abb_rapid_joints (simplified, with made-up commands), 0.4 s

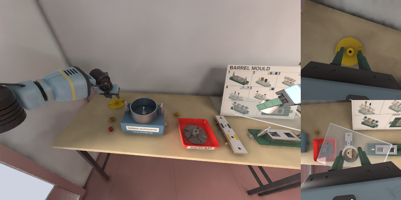R joints 126 79 -73 113 -93 83 -157, 514 -415 221, 46 7 -88, 19 -98 2, 41. L joints 126 30 -106 63 -98 57 38, 750 266 64, 47 1 -88, 1 -100 0, 40. Torso joints 335. Base. Head 2 39. Camera 223 4 467, 78 3 -63, 4 -100 0
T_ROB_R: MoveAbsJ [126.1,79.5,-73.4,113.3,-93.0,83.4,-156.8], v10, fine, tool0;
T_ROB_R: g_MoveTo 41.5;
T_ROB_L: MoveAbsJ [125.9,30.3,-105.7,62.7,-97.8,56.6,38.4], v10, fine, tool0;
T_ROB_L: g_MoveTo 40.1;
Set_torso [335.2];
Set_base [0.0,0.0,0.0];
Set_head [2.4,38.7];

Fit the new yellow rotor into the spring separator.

T_ROB_R: MoveAbsJ [126.1,79.5,-73.3,113.3,-93.0,83.4,-156.8], v10, fine, tool0;
T_ROB_R: g_MoveTo 31.6;
T_ROB_L: MoveAbsJ [125.0,29.9,-105.7,61.9,-98.1,55.9,38.3], v10, fine, tool0;
Set_base [0.2,0.1,0.0];
